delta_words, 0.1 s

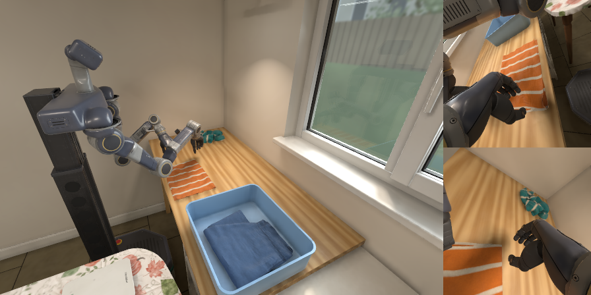R -176 644 1203, 0 100 0, -1 0 100, 36, tips 14 22 124, 21 72 125, 4 73 125, -13 73 122, -28 75 109. L -341 645 1126, 0 100 0, -75 0 66, 37, tips 14 -21 124, 21 -72 125, 4 -72 126, -13 -73 122, -28 -75 109. Base. Camera 1542, 0 46 89, 100 0 0

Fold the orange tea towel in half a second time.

R left 1 up 1 near 2 tipaway 0 close 1t500500500i500500500m500500500r500500500l501500500 L left 1 up 1 near 2 tipaway 0 open 1t500500500i500500500m500500500r500500500l500500500 B479490500
